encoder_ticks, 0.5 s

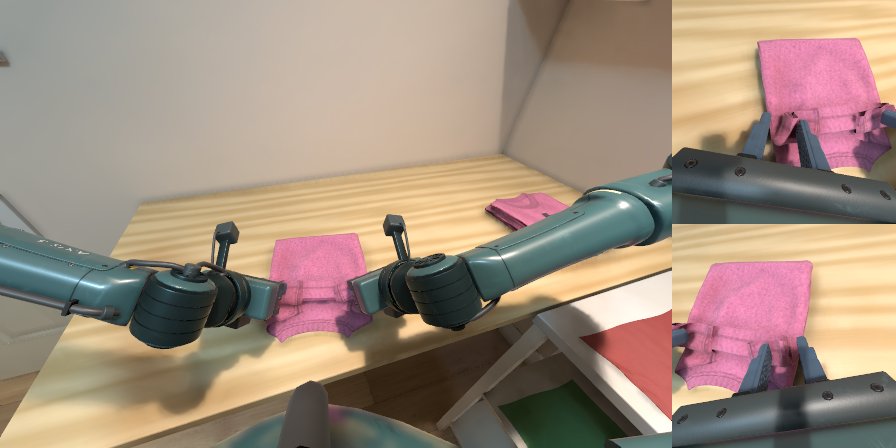R joints 101 41 -114 142 -144 71 -86, 396 -86 835, 65 23 -73, 35 -94 1, 33. L joints 109 39 -123 141 35 -64 100, 401 87 834, 64 -25 -73, -35 -94 2, 33. Torso joints 264. Base. Camera 115 -8 1203, 78 -7 -63, -9 -100 0
3195,2518,747,3661,407,2857,1074,33,3289,2493,651,3652,2451,1316,3189,33,264,0,0,2048

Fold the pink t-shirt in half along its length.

3278,2562,773,3644,588,2768,928,29,3396,2525,650,3634,2637,1429,3025,29,264,0,0,2048
